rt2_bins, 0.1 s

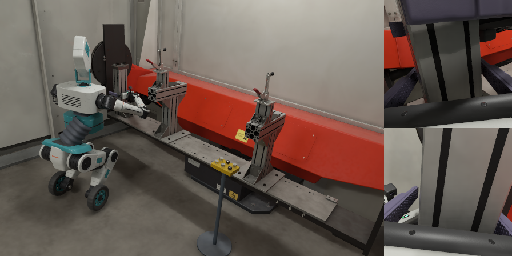R 572 94 223, 18 98 1, 98 -18 0, 128. L 593 23 131, 73 -69 2, -69 -73 -1, 128. Base. Camera -1537 -1502 1043, 85 33 -41, 39 -92 7

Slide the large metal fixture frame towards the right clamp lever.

0 127 128 128 128 128 128 0 127 128 128 128 128 128 0 128 128 128
